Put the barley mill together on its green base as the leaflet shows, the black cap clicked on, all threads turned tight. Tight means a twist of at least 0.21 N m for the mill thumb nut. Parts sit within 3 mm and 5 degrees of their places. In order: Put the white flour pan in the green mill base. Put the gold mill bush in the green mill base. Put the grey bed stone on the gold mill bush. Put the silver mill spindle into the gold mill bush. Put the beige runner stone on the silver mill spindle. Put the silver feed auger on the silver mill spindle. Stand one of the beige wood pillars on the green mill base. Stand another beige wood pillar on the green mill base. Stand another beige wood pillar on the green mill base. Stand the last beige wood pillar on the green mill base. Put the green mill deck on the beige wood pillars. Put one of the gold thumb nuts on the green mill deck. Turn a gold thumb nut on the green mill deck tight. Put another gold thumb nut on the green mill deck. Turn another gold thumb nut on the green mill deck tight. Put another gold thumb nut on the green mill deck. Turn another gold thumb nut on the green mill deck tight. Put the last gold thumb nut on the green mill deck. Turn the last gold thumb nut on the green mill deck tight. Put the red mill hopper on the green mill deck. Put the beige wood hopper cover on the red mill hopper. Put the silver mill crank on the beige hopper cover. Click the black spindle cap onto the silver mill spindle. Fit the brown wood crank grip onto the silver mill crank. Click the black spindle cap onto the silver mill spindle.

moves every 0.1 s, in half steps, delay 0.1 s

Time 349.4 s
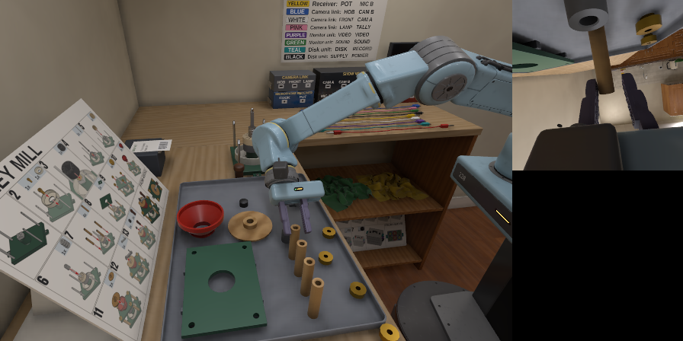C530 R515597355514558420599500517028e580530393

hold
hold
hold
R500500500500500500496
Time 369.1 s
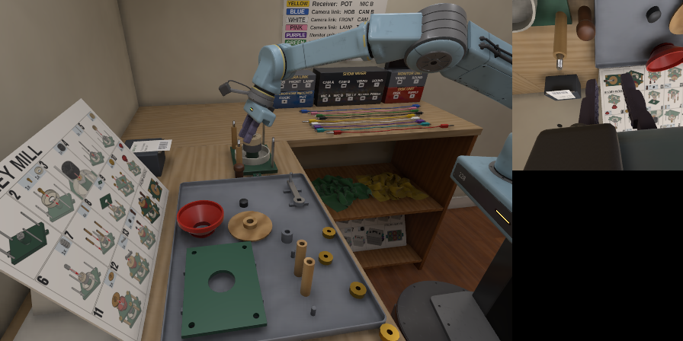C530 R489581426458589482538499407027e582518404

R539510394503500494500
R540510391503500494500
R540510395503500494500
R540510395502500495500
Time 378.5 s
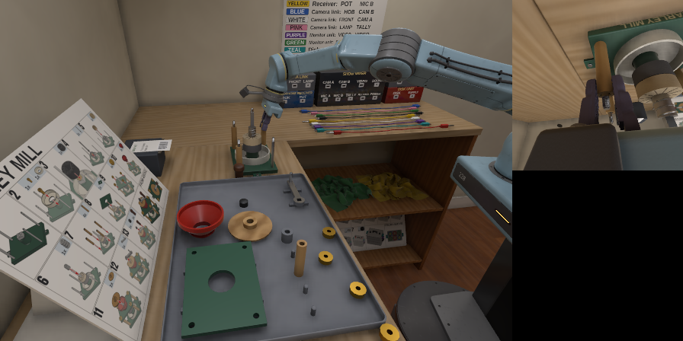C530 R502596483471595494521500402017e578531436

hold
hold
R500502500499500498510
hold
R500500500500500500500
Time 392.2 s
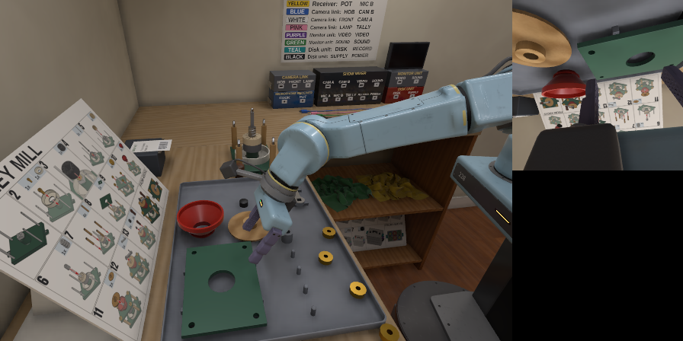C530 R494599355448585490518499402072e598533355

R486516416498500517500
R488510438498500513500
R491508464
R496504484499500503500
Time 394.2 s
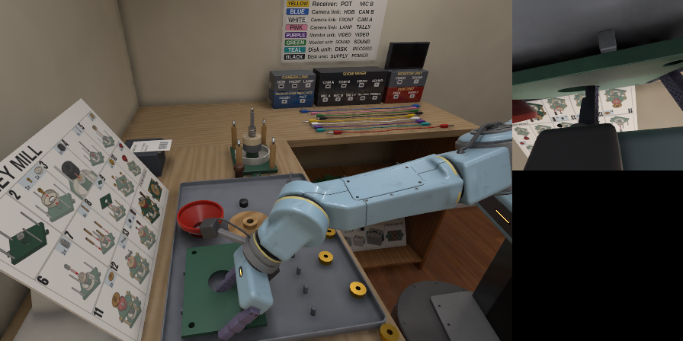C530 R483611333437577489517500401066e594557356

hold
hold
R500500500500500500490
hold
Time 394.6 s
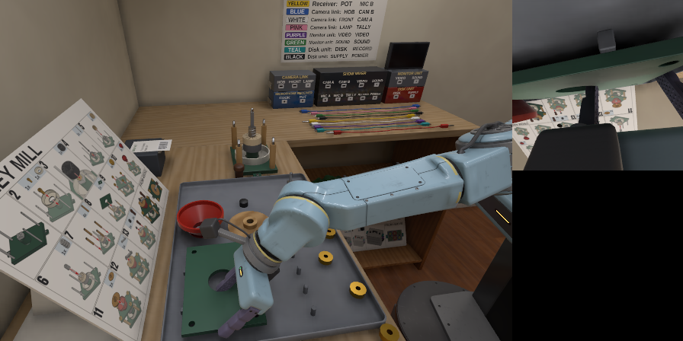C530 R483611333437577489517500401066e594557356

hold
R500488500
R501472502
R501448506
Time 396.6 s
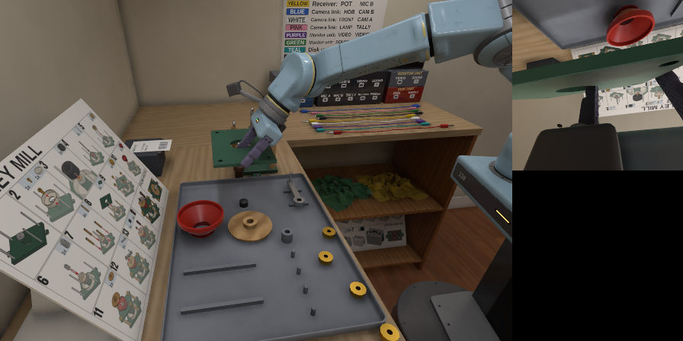C530 R489573400437577488517499402065e594509379

R511466611e490480560
R511466615
R511466615
R511466611
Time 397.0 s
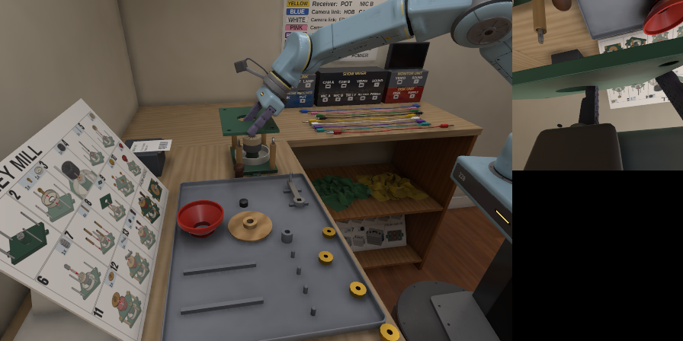C530 R491567421437577488517499402065e592504393

R510470609
R508482594
R508498576
R505524550
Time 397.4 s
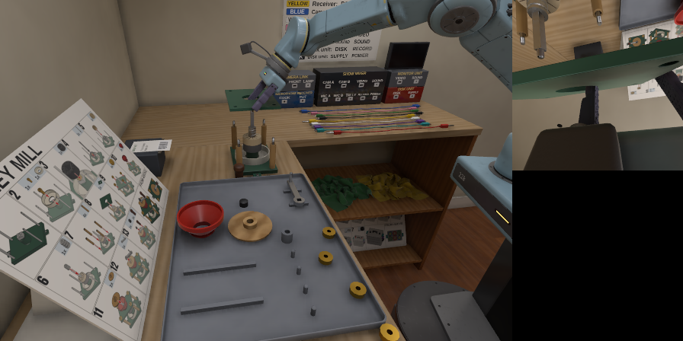C530 R493561447437577488517499402065e590502408

R502544529
R502556512
R503558505e485526497
R502558499
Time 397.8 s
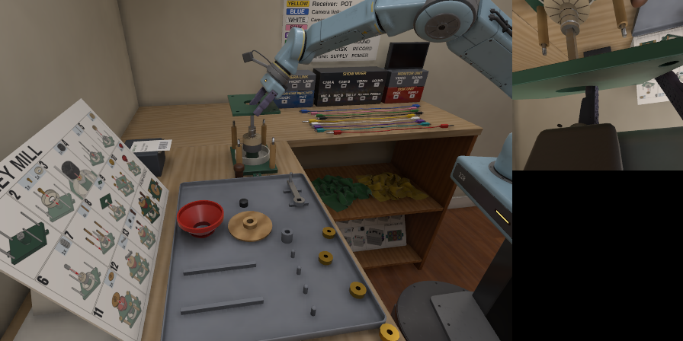C530 R494569455437577488517499402065e587506413

R501556497
R500546500
R503532501
R502514499
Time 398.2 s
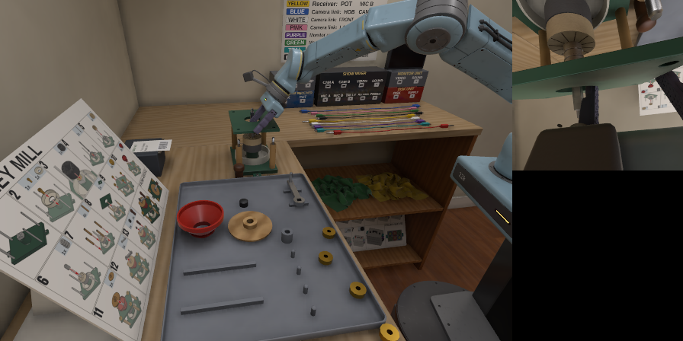C530 R494582454437577488517499401065e584511413

hold
hold
R501496502
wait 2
R501496502
hold
R500496500
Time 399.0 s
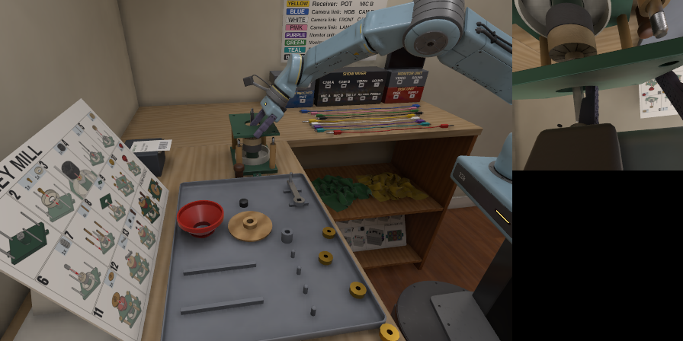C530 R494584455437577488517499401065e584512413

hold
hold
R503502501
R503506501
R500510500
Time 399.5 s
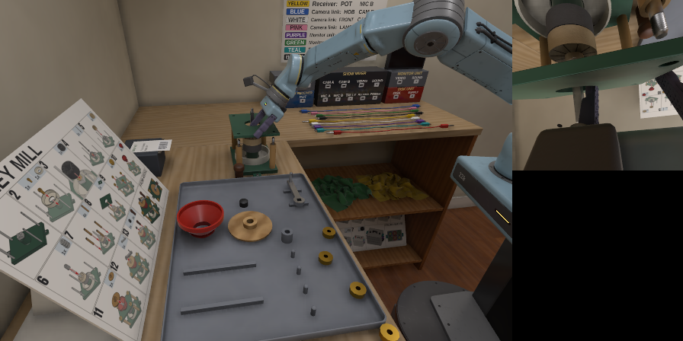C530 R494584455437577488517499401065e584512413

R500510500
R500510500
R500508500
R500504500
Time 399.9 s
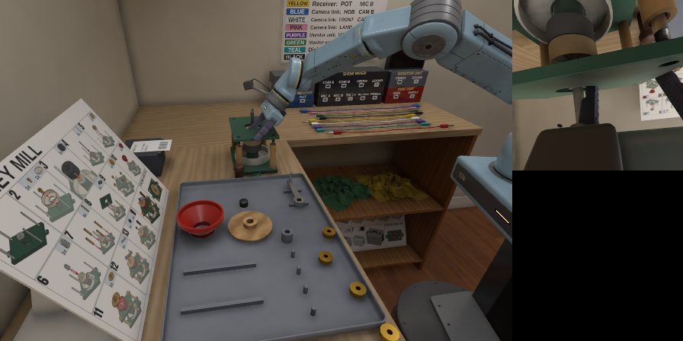C530 R494587455437577488517499401065e583513413

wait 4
R502498499
hold
hold
hold
R500502500
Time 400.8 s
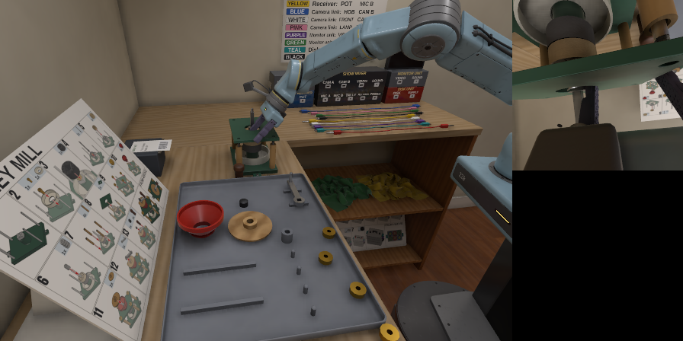C530 R494587454437577488517499401065e583514413

R502508499
R502512499
R500512500
R500512500
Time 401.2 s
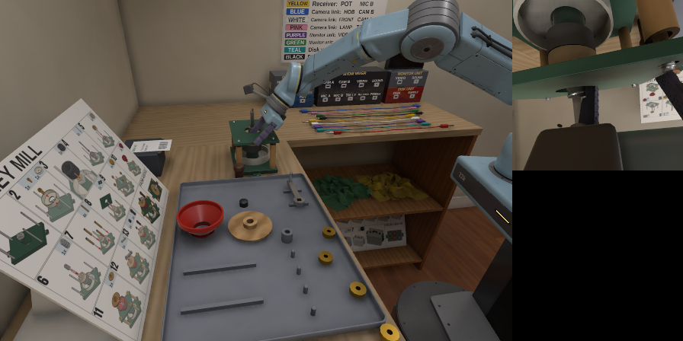C530 R494589454437577489517500401065e583515414

R501510502
hold
hold
hold
R502502499500500500510
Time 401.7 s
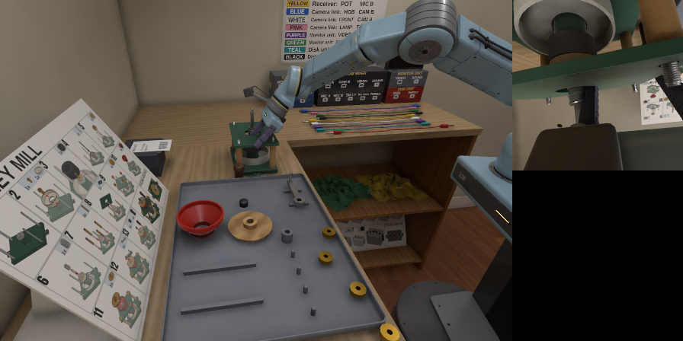C530 R494591454437577489517499401065e582516414

hold
hold
R499500498
hold
hold
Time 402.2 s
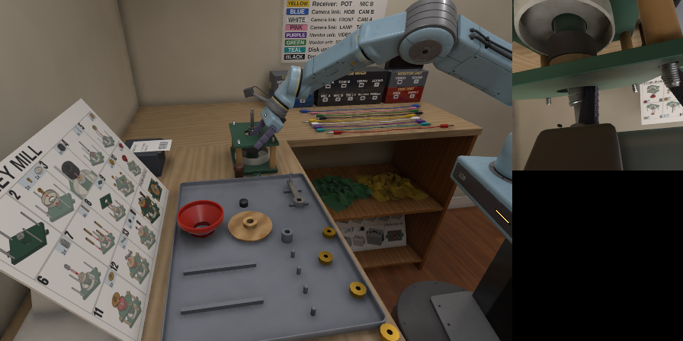C530 R494591454437577489517499401072e582516414

hold
R500496500
R500490500
R500478500
R500466500
R500442500
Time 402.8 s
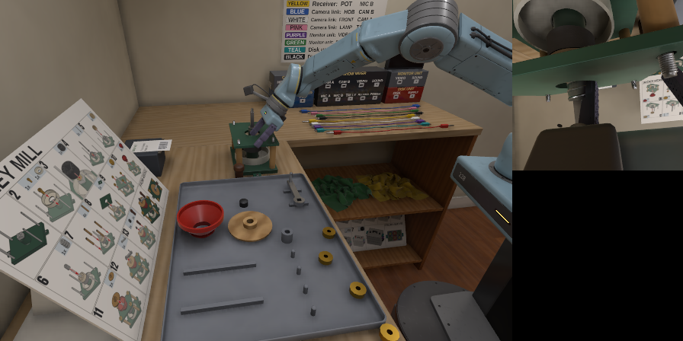C530 R494589454437577489517500401072e583515414

R501420502
R501408502e520464491
R501408497501496497467
R507436480502476492500
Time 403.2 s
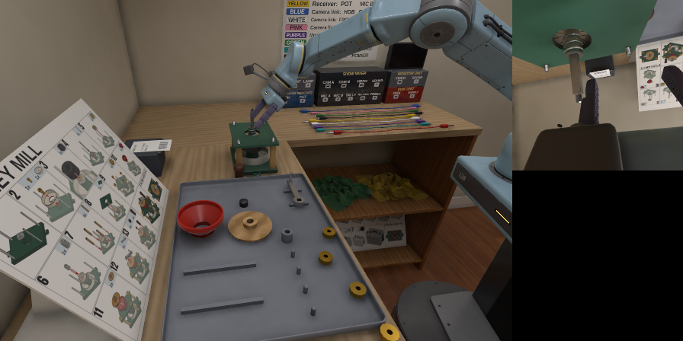C530 R494573455437577489517500401072e586507413

R515472464505454488500
R520502454506436483500
R524520448508426482500
R526526447511424483500
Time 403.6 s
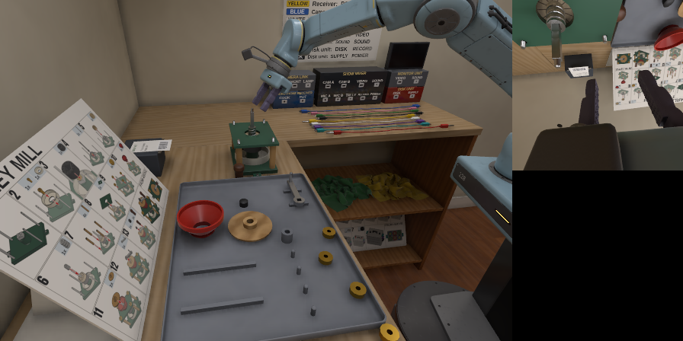C530 R497565448449582474546500411040e588504417

R528526448514424483500
R528526448517422486500
R526528449519420489500
R527528449520420491500
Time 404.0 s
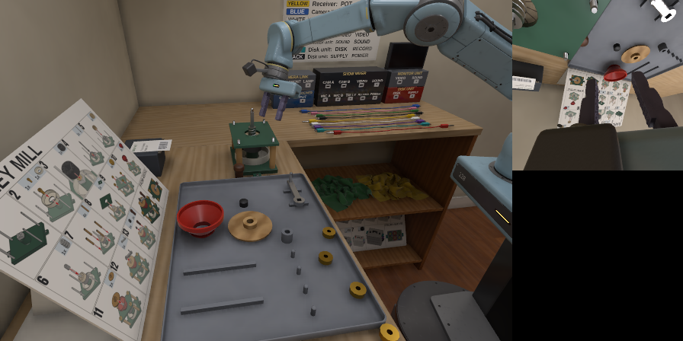C530 R503570437478590462586500449039e586508421

R527526451519422494500
R526526451521422497500
R524526452522422502500
R522526453521424504500
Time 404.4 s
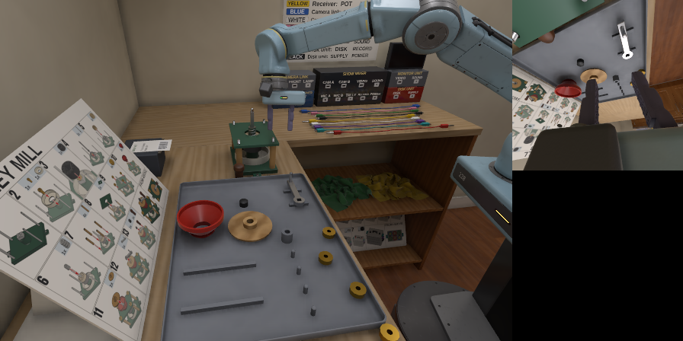C530 R509575427501596471600500505039e584512416

R521524456519424505500e508492445
R519522455519424510500e515482444
R518522454518426513500
R518520454515424515500
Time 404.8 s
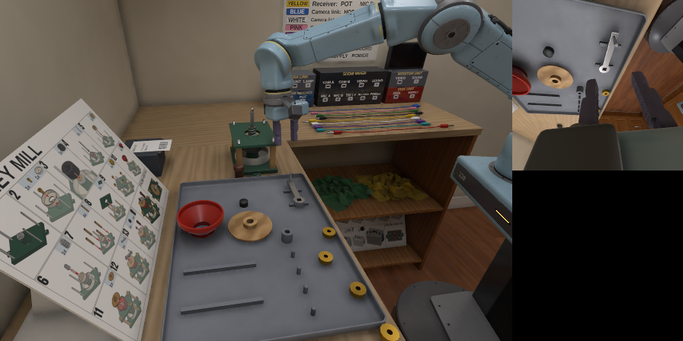C530 R513581417507599489580501559039e586509406

R517522452514424517500
R517522452511426519500
R517522452509424520500
R517522452504424520500
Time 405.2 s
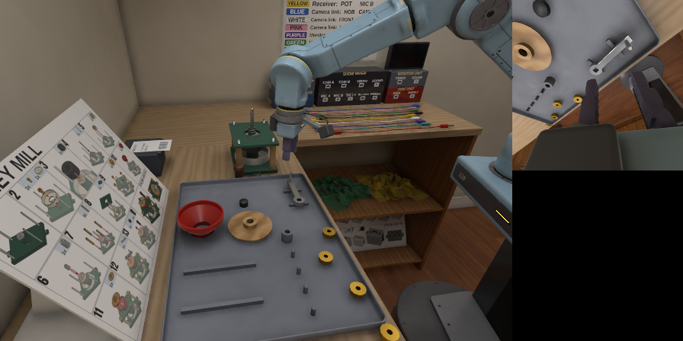C530 R517586407497600500535501594039e592501398

R516520450500426521500
R515520448498426522500
R515520448496426521500
R517520445491426521500
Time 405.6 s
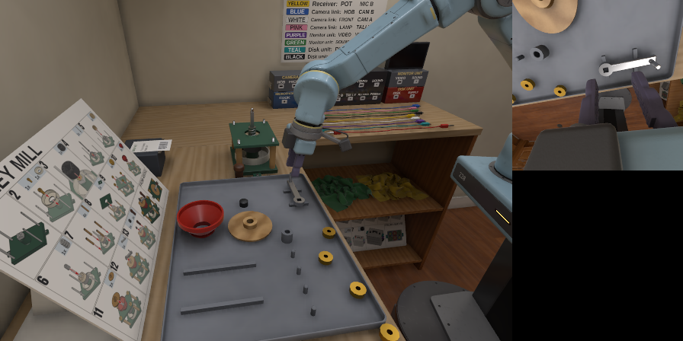C530 R521591396482598495478500598039e597495399

R518520446488424520500
R518520446486424517500
R520520445484426513500
R523522446481426511500
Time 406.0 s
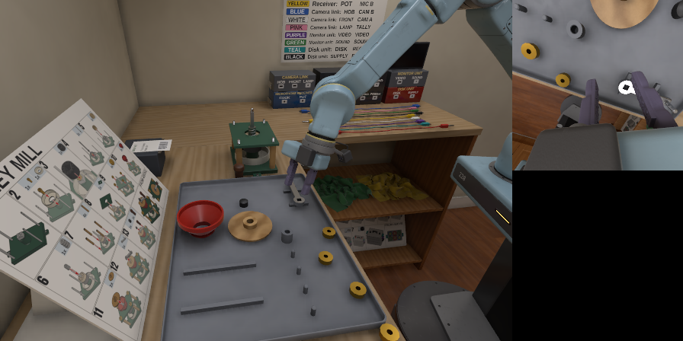C530 R524594385476595478433500575039e596493413

R523520446478426510500
R523520446476424506500
R524520448479424503500
R526520451479428500500e465574531
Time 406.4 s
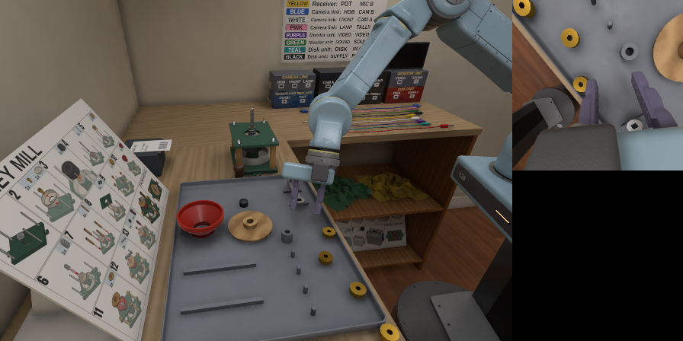C530 R530599371490587452402500519039e589504429

R524518457480434497500e465574510
R519514469484450495500
R512510480489470497500
R506504490495486498500
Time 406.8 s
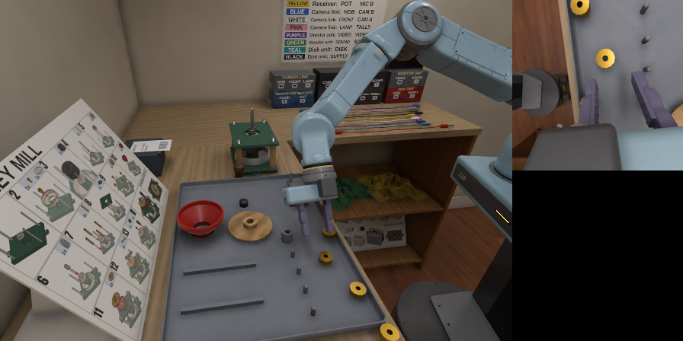C530 R535603362517580442404500472039e582518432

hold
hold
hold
R503510494
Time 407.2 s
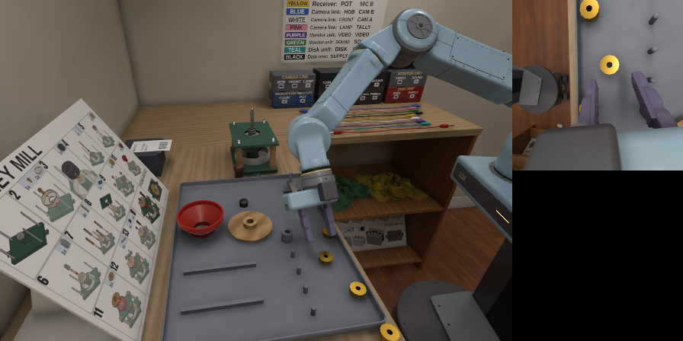C530 R536603361521578442406500466039e581521432

R505522484
R507532476
R506536474500498500500
R505528479
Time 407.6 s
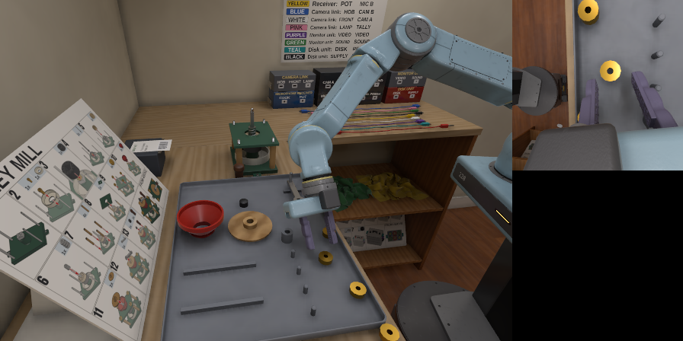C530 R536607358521578441406500466039e580523430

R501520486
R500510491
hold
hold
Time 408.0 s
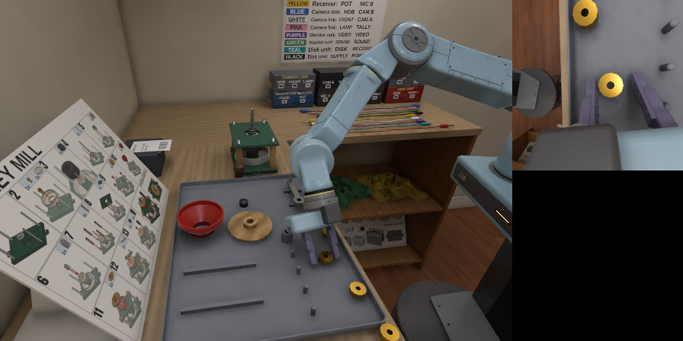C530 R537612354522578442406500465039e578527428

R501498502500500500484
hold
R500500500
hold
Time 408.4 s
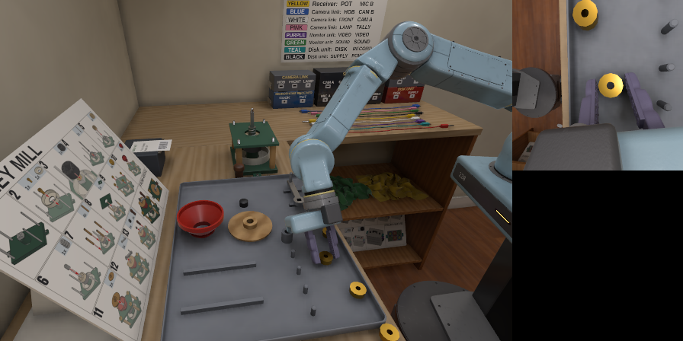C530 R537612354522578442406500465027e578527428

hold
hold
R500500500500500500495
R500498500
R500488500
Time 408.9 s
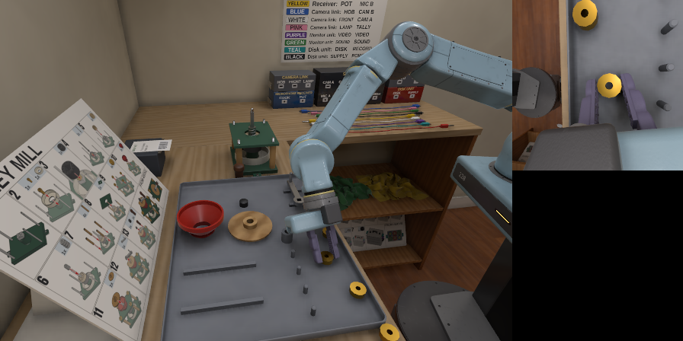C530 R537612354522578442406500465027e578527428

R498474501
R495452507
R491438516500502500500
R485438531500508500500
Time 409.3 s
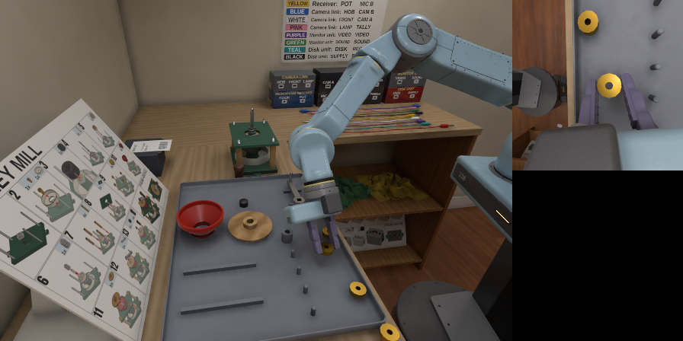C530 R536604356521578442406500465027e580523428

R478446547500514500500
R468458566500528500500
R458466581500544500500
R451470593499548498500
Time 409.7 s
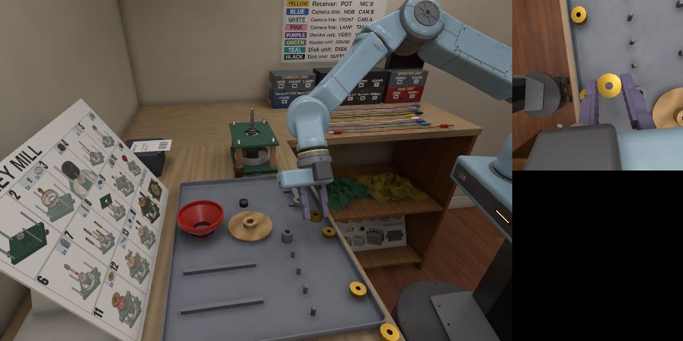C530 R532595365514579440403500477027e584515435

R447470602500546500500
R448470604500544500500
R448468604500544500500
R446468605500544500500
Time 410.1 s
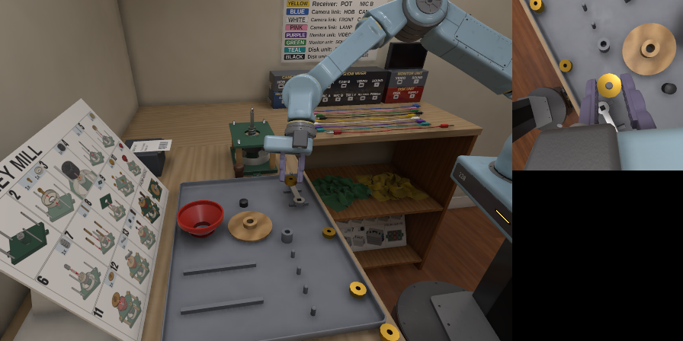C530 R519587389491578439401501516027e590509446

R446470605500544500500
R447470607501544502500
R447470607501544502500
R447468607500544500500
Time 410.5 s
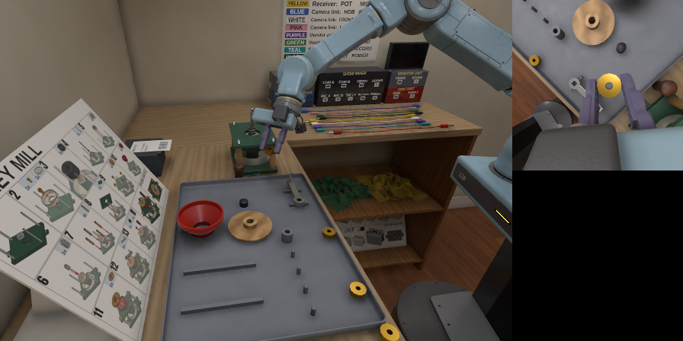C530 R508580412471578445412500547027e594506452

R448468609500546500500
R449470606500544500500
R449470606500544500500
R448470609500544500500
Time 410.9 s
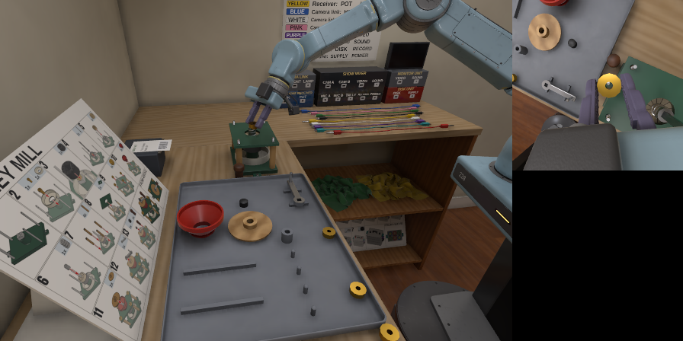C530 R496574435455578458433501574027e596505455

R451470605501544502500
R452474604503548501500
R457480595502548499500
R463490578500542500500
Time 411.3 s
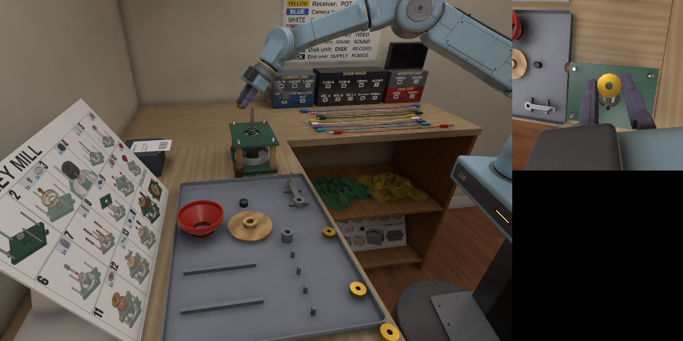C530 R487568455444578473457501590027e593509454

R473506558501532502500
R480524546501518502500
R482538537500506500500
R488552527
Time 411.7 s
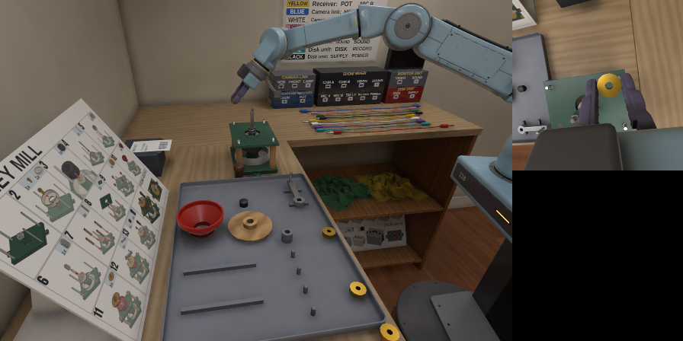C530 R480570470439578487480500598027e589517453

R493556516
R496546505
R500534500
R502518499
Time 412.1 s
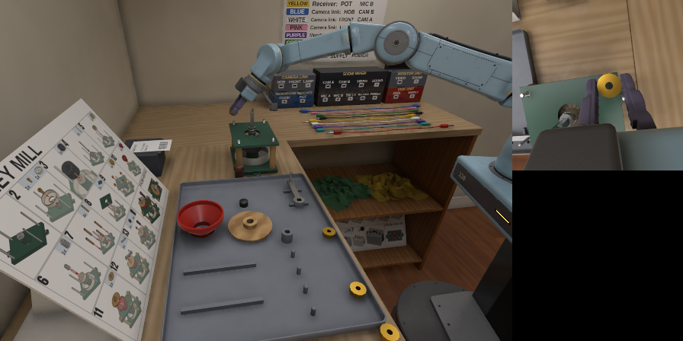C530 R478581473439578487480501598027e586526456

hold
hold
hold
R500504500
R500510500500502500500
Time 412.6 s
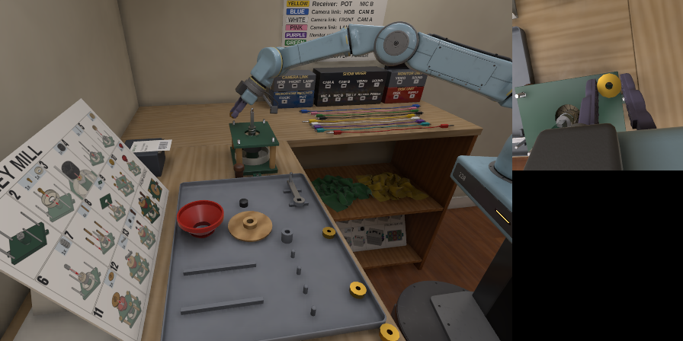C530 R478582473439578487480501598027e586527456

R498512501500508500500
R497510499500516500500
R497506499500520500500
R498506501500520500500
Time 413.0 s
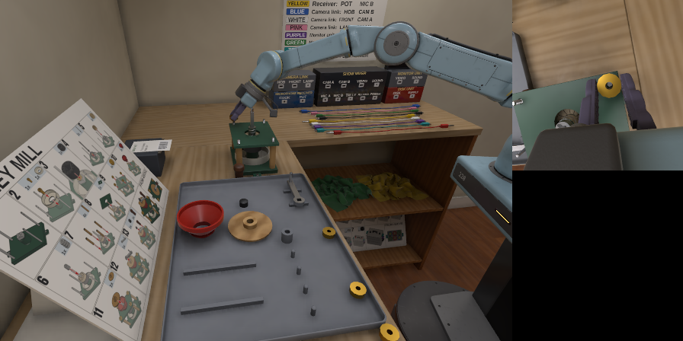C530 R478584473438578492488501599027e586526455

R498508501502520499500
R497508499502520499500
R498508501500520500500
R498508501500518500500
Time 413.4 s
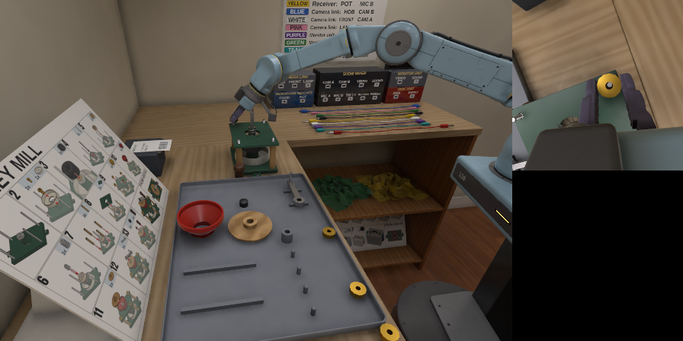C530 R477586473438579502504500600027e584525450

R498506501500512500500
hold
hold
hold
hold
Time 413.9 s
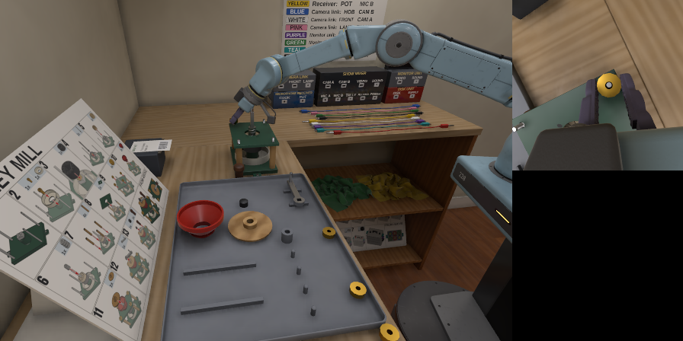C530 R477587474438579506511500599026e583524447

R500502500500500500510
hold
R500500500
hold
